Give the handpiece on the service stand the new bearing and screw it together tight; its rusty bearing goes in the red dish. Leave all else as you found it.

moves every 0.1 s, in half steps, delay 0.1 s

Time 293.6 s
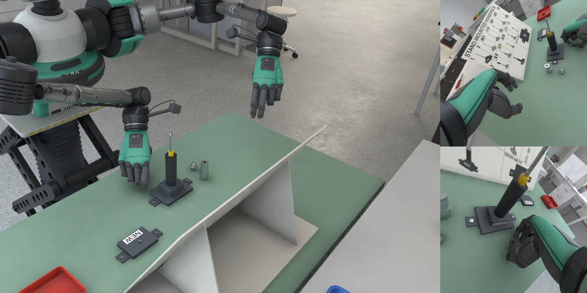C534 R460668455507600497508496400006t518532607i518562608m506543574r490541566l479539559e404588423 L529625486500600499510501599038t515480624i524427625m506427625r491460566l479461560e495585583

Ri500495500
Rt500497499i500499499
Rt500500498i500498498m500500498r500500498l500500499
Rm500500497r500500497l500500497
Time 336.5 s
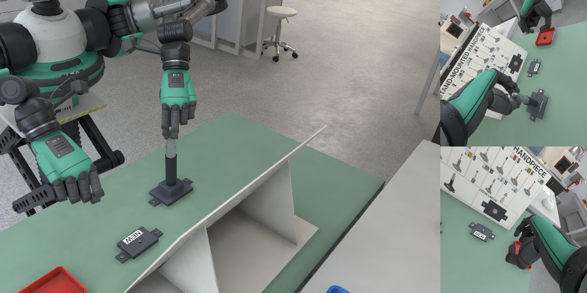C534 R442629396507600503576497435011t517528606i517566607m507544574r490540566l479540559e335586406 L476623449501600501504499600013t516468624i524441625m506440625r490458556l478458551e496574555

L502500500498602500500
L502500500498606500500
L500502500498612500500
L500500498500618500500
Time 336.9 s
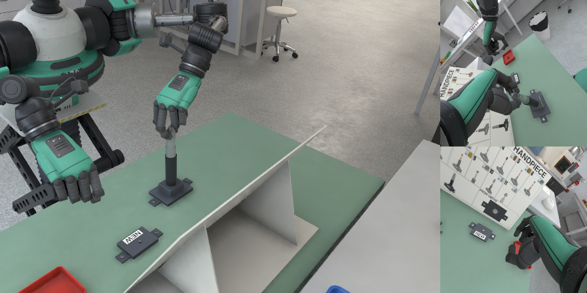C534 R442629396507600503576497435011t517528606i517566607m507544574r490540566l479540559e335586406 L476623449501600500573500568013t515469624i524442625m506440625r490458556l478458551e497588545

L502500498500622498500e468512389
L500500498498618498500t498492497i499504498m500504498
L500500498500598500500t499497499i500502499m500501499
L500500498502576500500t500501500i500499500m500499500e455490427
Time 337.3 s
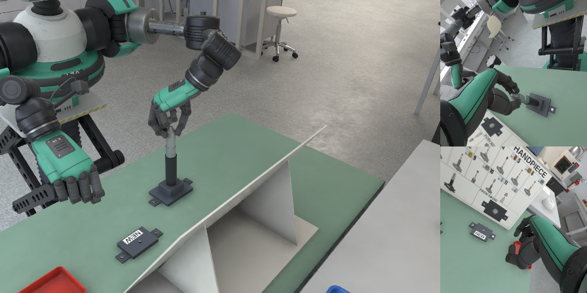C534 R442629396507600503576497435011t517528606i517566607m507544574r490540566l479540559e335586406 L477623449500600499600500501014t515469624i524441625m506440624r490458556l478458551e492590528

L498500498500562498500t500501500i500499500m500498500
L498500498500552498500t500501500i500498500m500498500e464474456
L500500500500494500500t500502500i500498500m500497500e501472510
L502498500502424500500e543488569
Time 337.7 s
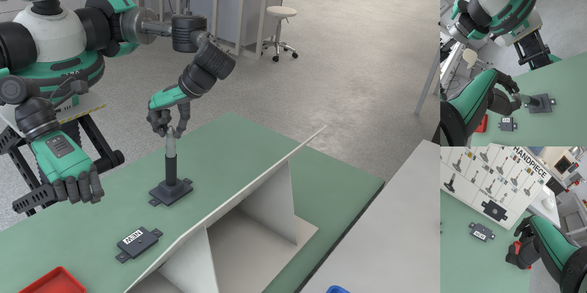C534 R442629396507600503576497435011t517528606i517566607m507544574r490540566l479540559e335586406 L476623448500600499593500462018t516471624i524439625m506438624r490458556l478458551e483587515

L502500504500386502500
L502498504498378502500t499500500i500497500m500499500r500501502l500501501e555496620
L500496502498378502500l500500503
L496496500499378504500m500499500r500501506l500500503e524472610
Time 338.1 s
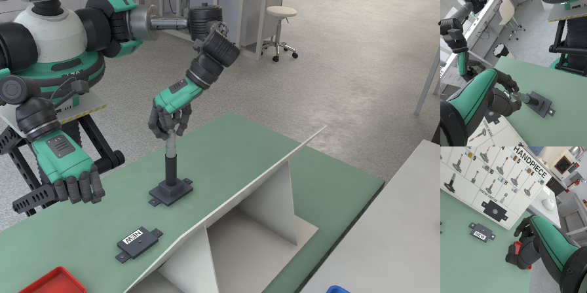C534 R443629396507600503576497435011t517528606i517566607m507544574r490540566l479540559e335586406 L477623449501600500591499540021t515472624i524436625m506436625r490458557l478459552e493585534

L498498500499386504500m500499501r500501505l500500503
L502496500498394502500r500500503l501503504e495444571
L504496500498400502500r500500502l501502503e482426549
L500496502498406502500r500501503l501501503
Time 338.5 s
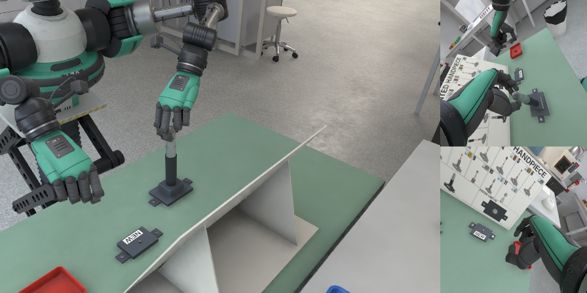C534 R442629396507600503576497435011t517528606i517566607m507544574r490540566l479540559e335586406 L477623448500600501524499597022t515472624i524435625m506435625r490459563l479461557e495572555

L498498502498410500500
L498498500500410500500r500500502l500500502e462426485
L500498498500406502500
L500498498500400502500e451436446
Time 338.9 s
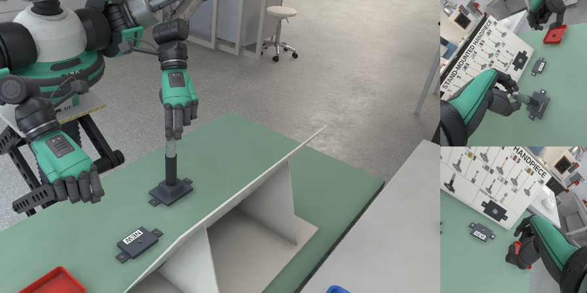C534 R442629396507600503576497435011t517528606i517566607m507544574r490540566l479540559e335586406 L477623449500600500466500594022t515472624i524435625m506435625r490460565l479461559e490561555

L500500498502388500500
L500498498502380500500e436456407
L498500498500378500500
L498500500502378502500e465518400
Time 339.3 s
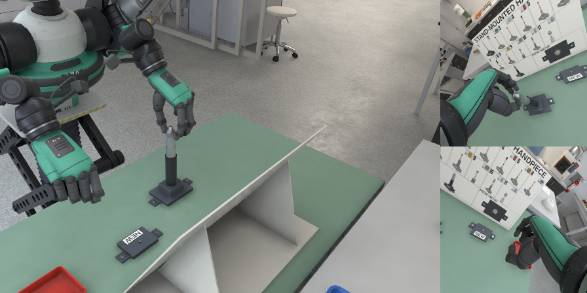C534 R442629396507600503576497435011t517528606i517566607m507544574r490540566l479540559e335586406 L477622448500600499408500539023t515472624i524435625m506435625r490460566l479461560e478549541

L496500500502378502500
L498502500502378502500t501500500i500504500m500505500
L496502500502378502500i500505500
L494502499500378504500i500505500m500505500e489570425
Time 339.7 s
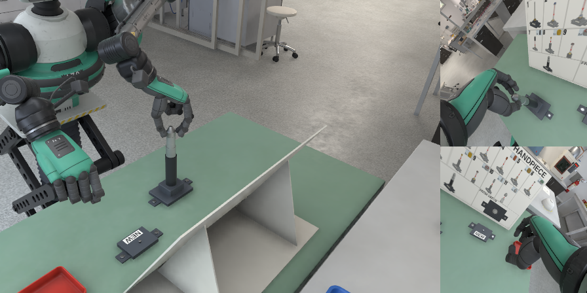C534 R442629396507600503576497435011t517528606i517566607m507544574r490540566l479540559e335587406 L478622448501600499412500452021t515473624i524437625m506437626r490460566l479461560e470554521

L496502500500380504500i500505500m500505500e484562435
L498504502500398504500i500505500m500501499e466528454
L496500500500444502500i500505500
Li500505500
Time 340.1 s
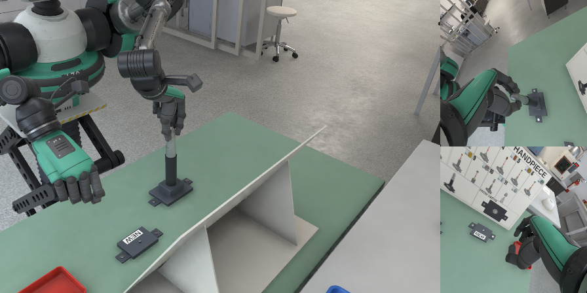C534 R442629396507600503576497435011t517528606i517566607m507544574r490540566l479540559e335586406 L477623449501600499472499404017t515473624i524443626m506439626r490460566l479461560e465564508

Lt500497500i499502499m500504499
Lt500492498i498504497m500506498r500500498l500500498
Lt501487497i498506497m500508497r500500497l501500497
L498500498500508500500t501488496i498507497m500508497r500500497
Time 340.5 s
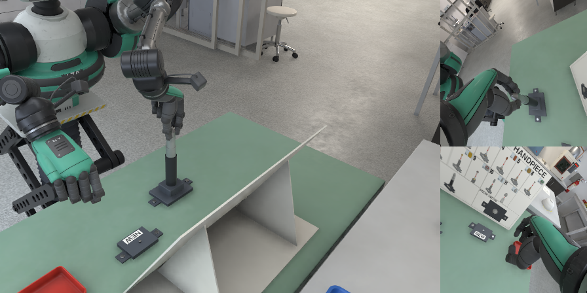C534 R442629396507600503576497435011t517528606i517566607m507544574r490540566l479540559e335586406 L477623449500600499474499404013t515470624i524443625m506440625r490460565l478461559e464564507

L498500500502548500500t501489497r500500497l501499497e525500521
L498500500500594500500r500500497e546492543
L500498500500618500500r500500497l500500498
L498498500500624498500r500500497l500500498
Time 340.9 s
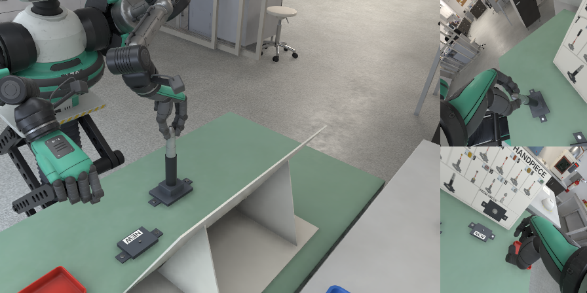C534 R442629396507600503576497435011t517528606i517566607m507544574r490540566l479540559e335586406 L477623449500600500426499433012t516469624i524443625m506442625r490460560l479460555e471562514

L498498498500622498500
L498498500500622500500t499489497r500499497l500499498
L500498500500622500500
L500498500498622498500e553508600
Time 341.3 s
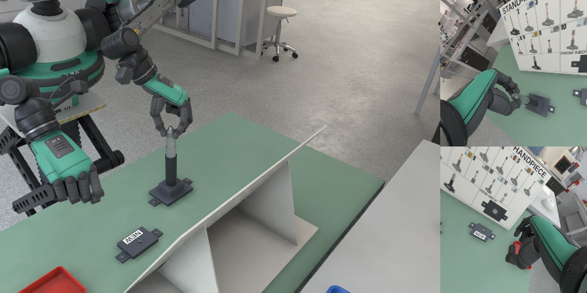C534 R442629396507600503576497435011t517528606i517566607m507544574r490540566l479540559e335586406 L477623448500600500400500505012t517469624i524443625m506442625r490459558l479459553e479558527

L498498502498620498500m500506497r499499499l500499499
L498498502498620500500e546536597
L500498502498614500500
L500498502498604500500t498490497r500498499l500500499
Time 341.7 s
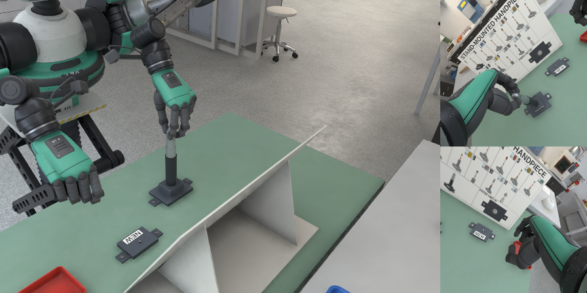C534 R442629396507600503576497435011t517528606i517566607m507544574r490540566l479540559e335586406 L477623448500600500449500586012t517469624i524443625m506441625r490458556l478458551e492565551

L502498502498598498500
L502498502498598500500
L502498502498598500500e522576497
L500500502498600500500
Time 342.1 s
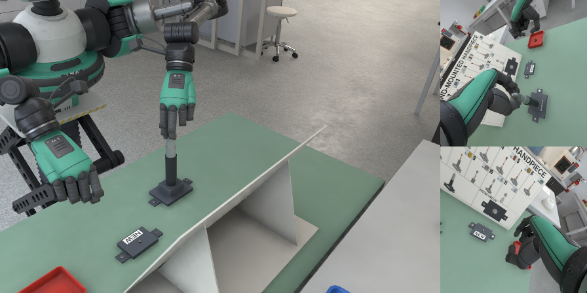C534 R442629396507600503576497435011t517528606i517566607m507544574r490540566l479540559e335586406 L477623448501600500520500598012t516469624i524443625m506441625r490457556l478458551e497579555

L500500502498602500500
L500500500500608500500
L500500500502616500500
L500500500502622502500e470518387
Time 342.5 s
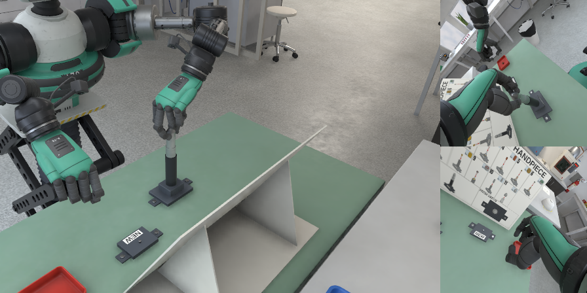C534 R442629396507600503576497435011t517528606i517566607m507544574r490540566l479540559e335586406 L477623449502600499577499563012t516469624i524443625m506441625r490457556l478458551e497588546

L502500500502620502500t498491497i499506498
L500500500500602500500t499496499i500502499m500502499e453492399
L500500500500578500500t500501500i499500500m500499500
L500500500502564500500t500501500i499499500
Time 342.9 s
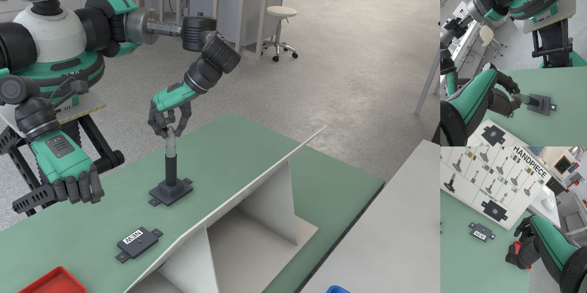C534 R442629396507600503576497435011t517528606i517566607m507544574r490540566l479540559e335586406 L477623449500600498599500489013t516469624i525442625m506441625r490457556l478458551e490589525

L498500500504556500500t500502500i499499500m500498500e459478449
L500500500502500500500t500502500i500498500m500498500e498474496
L502500500500430500500t499502500i500498500m500497500e541484568
L502498502500390502500m500498500
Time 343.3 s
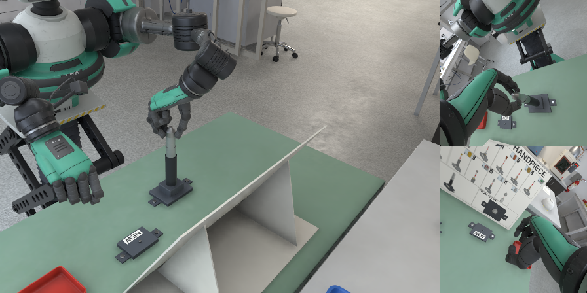C534 R442630396507600503576497435011t517528606i517566607m507544574r490540566l479540559e335586406 L477623448500600499597499474018t517472624i524439626m506438625r490457556l478458551e484586517

L500496504500378502500t500499500i500500499
L498500502500376504500t500498500e543490618
L498498500499376504500
L500498500499382504500e510458598
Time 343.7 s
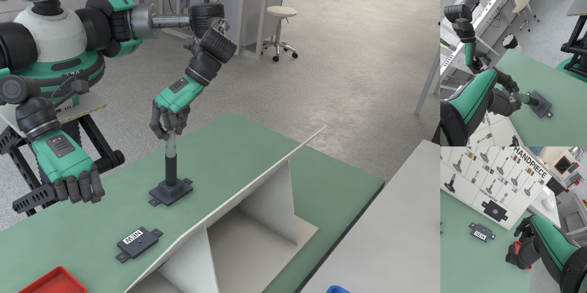C534 R442630396507600503576497435011t517528606i517566607m507544574r490540566l479540559e335587406 L477624449501600501575499566019t516471624i524438625m506437625r490457556l478458551e496583545

L502492500496390502500
L500494500496396502500e482426549
L498500500499404504500
L500498500500408502500
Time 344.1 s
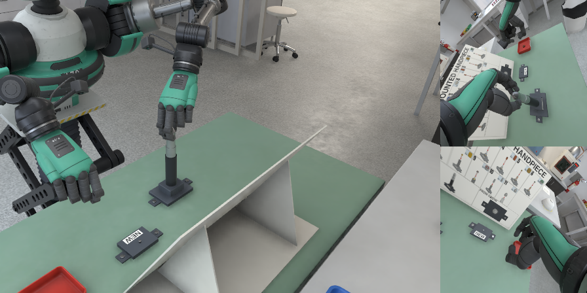C534 R442629396507600503576497435011t517528606i517566607m507544574r490540566l479540559e335586406 L477623449500600500508500600018t516471624i524438625m506437625r490457556l478458551e494569556

L500498500500408502500
L498498500500406502500e458430467
L498498500500400500500
L500498498502390500500e442442425
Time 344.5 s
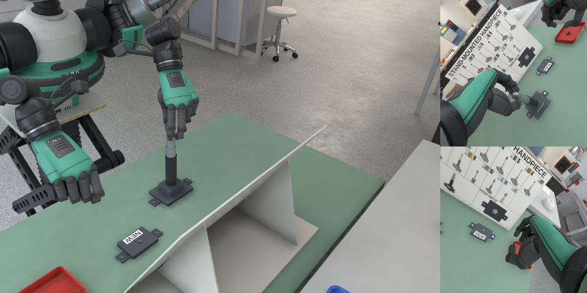C534 R442629396507600503576497435011t517528606i517566607m507544574r490540566l479540559e335586406 L477623449499600500450500586019t516471624i524438625m506437625r490457556l478458551e488558553

L500500498502382502500
L500500498500378502500
L498500498500376500500e465516396
L496502499502378502500t501497499
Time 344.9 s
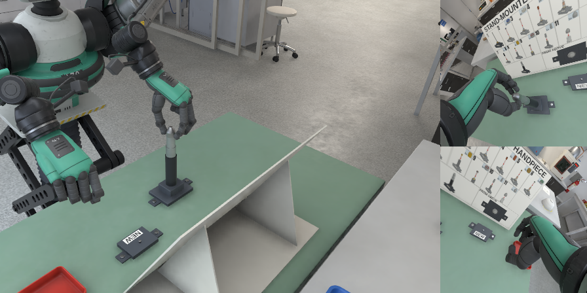C534 R442629396507600503576497435011t517528606i517566607m507544574r490540566l479540559e335586406 L478622448500600498400500506020t515472624i524438625m506437625r490457556l478458551e474550531

L496504500502378504500t500500501i500503500m500504500r500503511l501503509
L496502500502378504500m500505500
L496502499502378504500t500501500i500504500m500505500r500502508e484570423
L496502500502378504500i500504501m500501500e479564432
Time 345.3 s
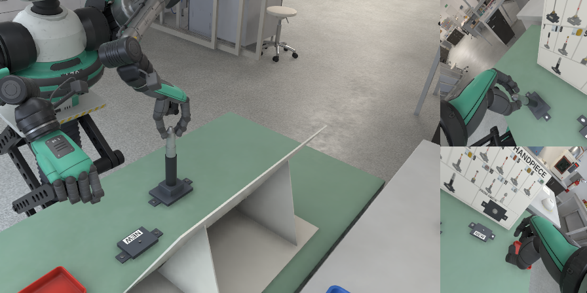C534 R442629396507600503576497435011t517528606i517566607m507544574r490540566l479540559e335586406 L477622448501600498433499426018t515473625i524441625m506439626r490460566l479462559e469561513

L496504502500398504500i500504500m500501499e465530448
L496500499500444502500t500494499i499500499m500503498
Lt501488498i499502498m500506497r500500498l500499498
Lt501484496i498505497m499510496r500500497l501500497
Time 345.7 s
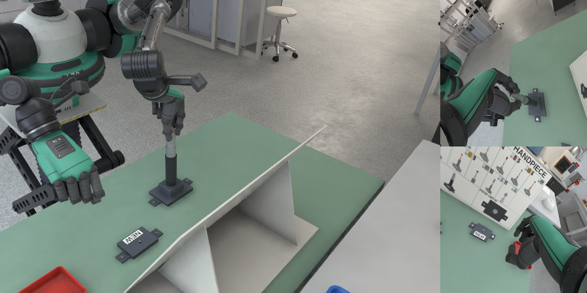C534 R442629396507600503576497435011t517528606i517566607m507544574r490540566l479540559e335587406 L477623449500600500475500403014t515469624i524442625m507438626r490460566l479461559e464565506

Lr500500497l501499497
L498500500500514500500r500500497l501499497
L496500500500546500500t500489497r500500497e522496517
L496500500500572500500r500500497l500500498e540500531
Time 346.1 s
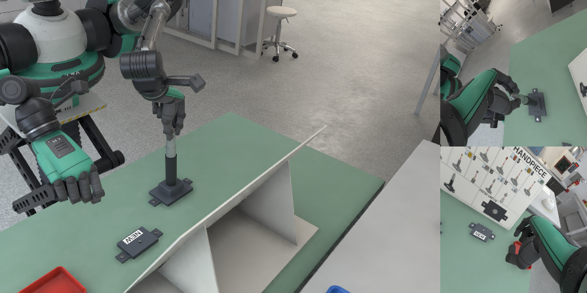C534 R442629396507600503576497435011t517528606i517566607m507544574r490540566l479540559e335587406 L477623448500600500467500406012t516468624i523442624m506439626r490460562l479460555e464565507

L498498500500582500500r500500497l500500498
L498498500500584500500
L496498500500586500500t498488496r500499497l500499498e525468551
L498498502500586498500
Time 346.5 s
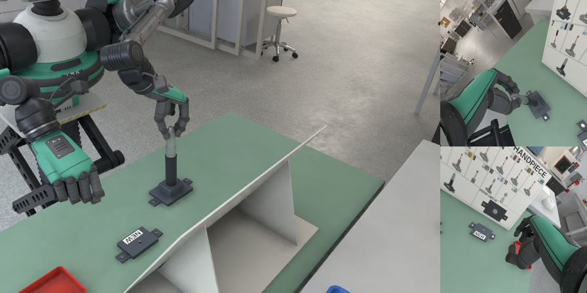C534 R442629396507600503576497435011t517528606i517566607m507544574r490540566l479540559e335586406 L477623448500600499420500440012t517468624i523442624m506440625r490460559l479460553e471562514

L498498502500584498500
L498498502500584500500t496488496m500507497r500499499l500499499
L500498502500584500500
L500498504500584498500
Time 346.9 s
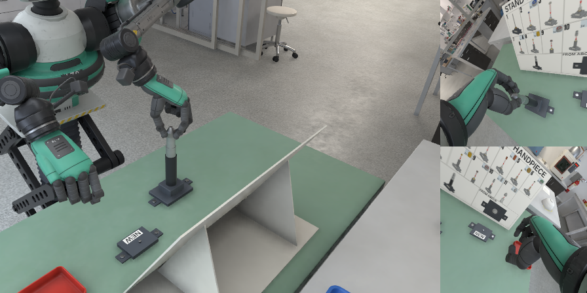C534 R442629396507600503576497435011t517528606i517566607m507544574r490540566l479540559e335586406 L477623448500600499400500505012t518468624i523442624m506441625r490458557l478458551e480558529

L500498504500584498500t495488496r499499499
L500498504500586500500e537516574
L502498504500586500500
L502498504498576498500t493489496r500499500
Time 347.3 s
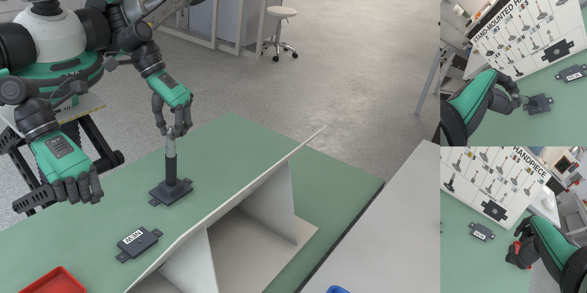C534 R442629396507600503576497435011t517528606i517566607m507544574r490540566l479540559e335586406 L477623448500600500417500556011t518468624i523442625m506441625r490458556l478458551e486560540

L500498502500482500500e492492487
hold
hold
hold
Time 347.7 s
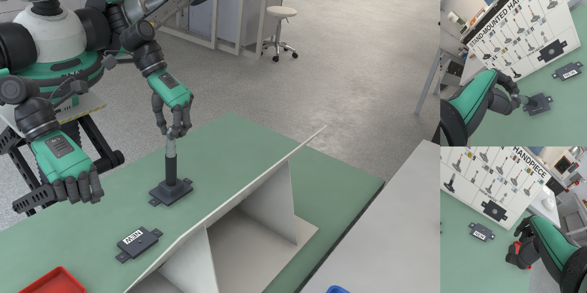C534 R442629396507600503576497435011t517528606i517566607m507544574r490540566l479540559e335586406 L477623448500600500417500556011t515468623i523443624m506440626r490457556l478458551e487560541

Li499504499
L502498504500498500500t496492498i500503500m500506498
L505498505500492500500t499498500i500501500m500502500
L505496509500484500500t500501500i500500499m500499500
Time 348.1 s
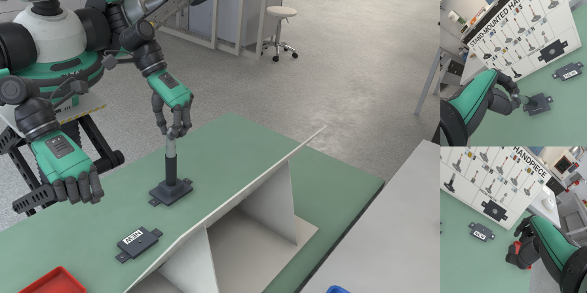C534 R442629396507600503576497435011t517528606i517566607m507544574r490540566l479540559e335586406 L477623448500600500416500555012t516468624i524443625m506440626r490457556l478458551e487560541

L505496509500482500500i499499499
L503498506500480500500t499501499i499499499m500498499
L500500502500476500500t499501500i499499500m500497500
L500500502500476500500t499503500i500497500m500496500
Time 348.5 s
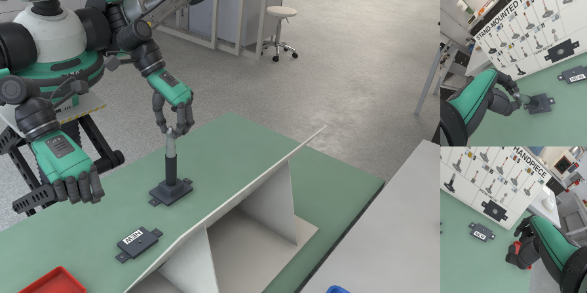C534 R442629396507600503576497435011t517528606i517566607m507544574r490540566l479540559e335586406 L477622449500600500409500542017t516471624i524439625m506438625r490457556l478458551e486560540

L500500502500486500500t499503500m500497500
hold
L500498500t500499500i500497500m500497500r500501502l500501501
Lt500499500r500502504l500500503
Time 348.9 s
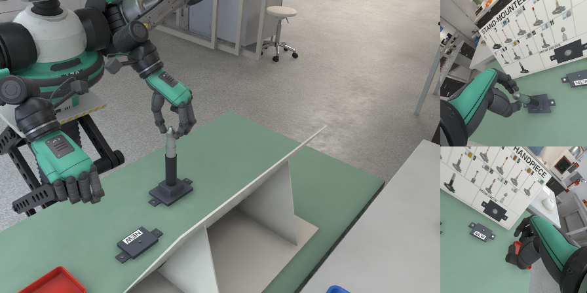C534 R442629396507600503576497435011t517528606i517566607m507544574r490540566l479540559e335586406 L477623449500600499406500534023t515474624i524437625m506434626r490457556l478458551e485559537

R500500500 Lt500500501i500497501r500501503l500501503
L498500496r500501507l501502506
L498500496t500498500i500501500m500504499r500501507l501502506
L498500498500502500500t500494500i500505500m500506500r500501505
